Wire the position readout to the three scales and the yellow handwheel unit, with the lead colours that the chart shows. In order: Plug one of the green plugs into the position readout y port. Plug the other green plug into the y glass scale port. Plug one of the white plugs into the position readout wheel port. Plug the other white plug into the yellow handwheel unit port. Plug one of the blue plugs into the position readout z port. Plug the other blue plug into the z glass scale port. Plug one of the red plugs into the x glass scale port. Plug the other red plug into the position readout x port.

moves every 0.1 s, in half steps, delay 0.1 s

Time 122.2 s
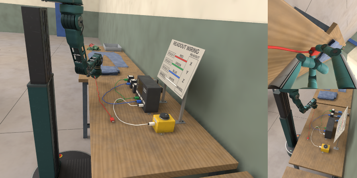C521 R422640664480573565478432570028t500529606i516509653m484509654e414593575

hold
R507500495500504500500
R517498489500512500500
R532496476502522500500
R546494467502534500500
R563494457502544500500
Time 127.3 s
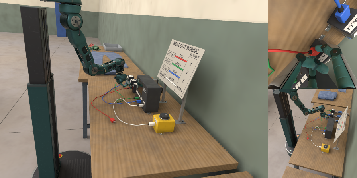C521 R502642620563576514574436518027t500529606i516509653m484509653e432591570

hold
hold
hold
R513502505
R507502504
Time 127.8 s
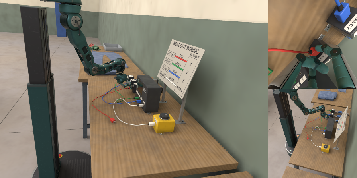C521 R503642621563576514574435518027t500529606i516509653m484509653e433591570

R502502502
R496500501
hold
hold
R498500500
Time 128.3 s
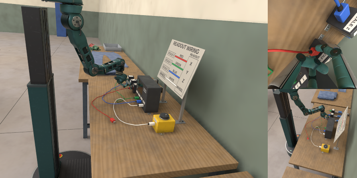C521 R502642621563576515574435517028t500529606i516509653m484509653e432592569

hold
Ri497498497m503498497
Ri513508500m487508500
Ri512507498m488507498
Ri513508499m487507499
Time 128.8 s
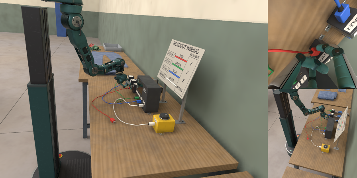C521 R502642621563576515574435517040t500529606i524514652m476514652e431592569

R500500500i503502500m497502500
Ri497498501m503498501
Rm505497501
Ri496498500
Rm502499500
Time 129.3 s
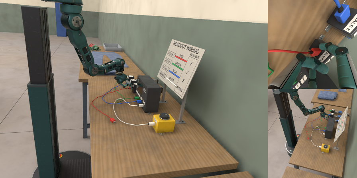C521 R502642621563576515574435517041t500529606i525514652m475514653e431592569

hold
hold
R496488499
R489478493500502498500
R481468473501506496500
R475466447501514496500
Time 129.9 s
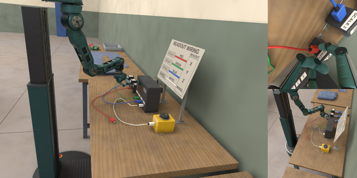C521 R500638618565575514573434516040t500529606i524514652m476514653e429593567

R472478412501526496500
R474496388498534498500
R475506374498538498500
R474506369500540498500
R474506369500540500500
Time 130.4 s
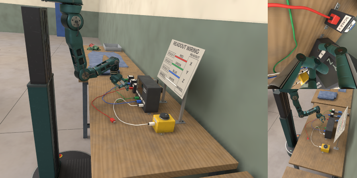C521 R493636589567574495573432494040t500529606i524514652m476514653e416598552

R473506371498540500500
R473506371498540498500
R475506374498538498500
R475506372498540500500
R475506372498540500500
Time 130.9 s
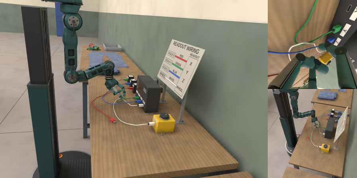C521 R485637554561573471566432468040t500529606i524514652m476514653e401598544

R475506372498540498500
R475506372498538498500
R475506372498538500500
R478506376496538499500
R481506391496534499500
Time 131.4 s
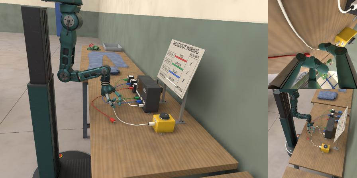C521 R478639519548572451550431448040t500529606i524514652m476514653e395598548

R485504411498528500500
R491502439498518500500
R496502464498510500500
R498502483
R499500496500502500500
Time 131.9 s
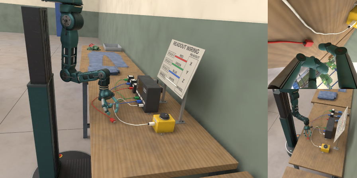C521 R475640504541572443542430441040t500529606i524514652m476514653e398598549

hold
hold
hold
hold
R503510497503500503500
R506522493507500506500
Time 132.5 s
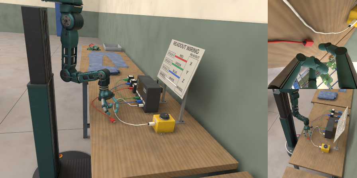C521 R475640504540573444542431441040t500529606i524514652m476514653e399598549

R506534493507502508500
R505540495505502505500
R502536498503500503500
R500526500
R498514500
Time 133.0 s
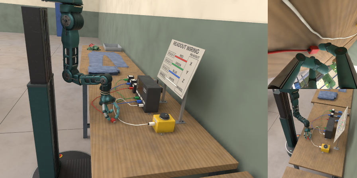C521 R476649503537576447544435438040t500529606i524514652m476514653e402598548

hold
R500500500
hold
Ri491495500m509495500
Ri484491497m516491497
Ri484491496m517490496
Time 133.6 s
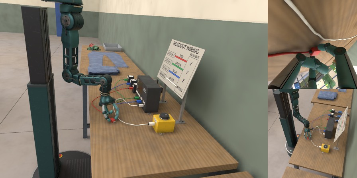C521 R476650503537576447544436438030t500529606i518510652m482510653e402598548

Ri483490493m518490493
Ri481489492m519489491
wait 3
Rm519489490
hold
hold
R500494500
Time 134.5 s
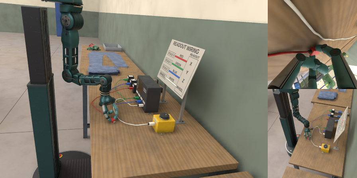C521 R476649503537576447544435438028t500529606i516509654m483510654e402598548

R500482500498500500500
R500466500497500497500
R500458500495500497500
R500464500495500497500
R500474500497500497500
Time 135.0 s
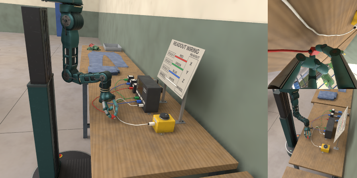C521 R476641503538574445543433440028t500529606i516509654m483510654e401598548

R500486500
hold
hold
R502500509498496500500
R505498522498492500500
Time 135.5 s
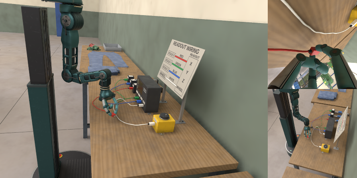C521 R476640503539573444543432441028t500529606i516509654m483510654e400598549

R511496543498482500500
R517494563500474498500
R522492585498464498500
R527492600498456498500
R529492611498452498500
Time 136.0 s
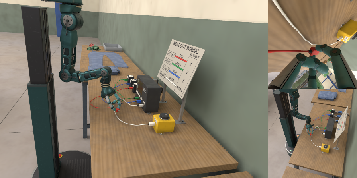C521 R481638522554572456556430455028t500529606i516509654m483510654e396598547

R532488614498450498500
R532488616498450498500
R534490616501450496500
R534490616501450496500
R534490614501450496500
